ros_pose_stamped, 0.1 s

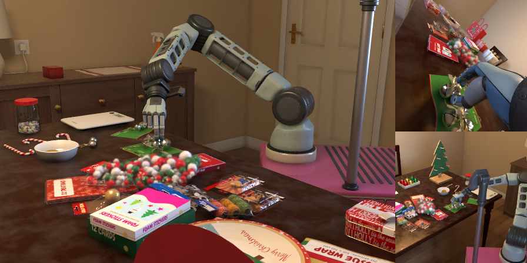R 685 351 41, -3 19 -98, -13 97 19, 29, tips 12 18 104, 20 60 105, 6 60 105, -9 34 51, -18 33 47. Camera 441 1573 387, 10 -96 -26, -99 -11 1
pose: {position: {x: 0.6851, y: 0.3509, z: 0.0408}, orientation: {x: 0.064, y: -0.993, z: -0.096, w: 0.009}}
gripper: {position: 0.0293}
thumb: {thumb_x: 0.0119, thumb_y: 0.0181, thumb_z: 0.1040}
index: {index_x: 0.0198, index_y: 0.0600, index_z: 0.1052}
middle: {middle_x: 0.0059, middle_y: 0.0600, middle_z: 0.1050}
ring: {ring_x: -0.0086, ring_y: 0.0340, ring_z: 0.0511}
little: {little_x: -0.0178, little_y: 0.0331, little_z: 0.0466}

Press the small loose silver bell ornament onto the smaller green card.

pose: {position: {x: 0.7183, y: 0.3538, z: 0.0647}, orientation: {x: -0.002, y: -0.997, z: -0.075, w: 0.002}}
gripper: {position: 0.0344}
thumb: {thumb_x: 0.0122, thumb_y: 0.0165, thumb_z: 0.1040}
index: {index_x: 0.0198, index_y: 0.0632, index_z: 0.1052}
middle: {middle_x: 0.0050, middle_y: 0.0630, middle_z: 0.1049}
ring: {ring_x: -0.0086, ring_y: 0.0337, ring_z: 0.0539}
little: {little_x: -0.0179, little_y: 0.0327, little_z: 0.0479}
